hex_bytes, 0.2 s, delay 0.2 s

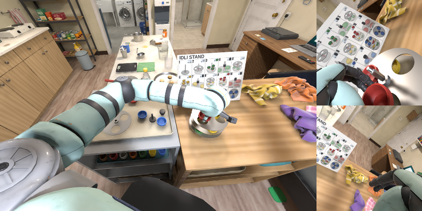R 476 48 126, 0 100 0, 37 0 93, 81, tips 13 -10 103, 18 89 104, 3 89 105. L 204 429 323, -1 100 0, -42 0 -91, 50, tips 13 -8 104, 20 -70 105, 5 -70 105. Base. Head 22 45. Camera 578, -2 74 67, 100 3 0

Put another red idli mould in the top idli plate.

8008008008008008000008008008008008008008008008007F27DF8A880080080091D800800800800800800800800800800800800800800
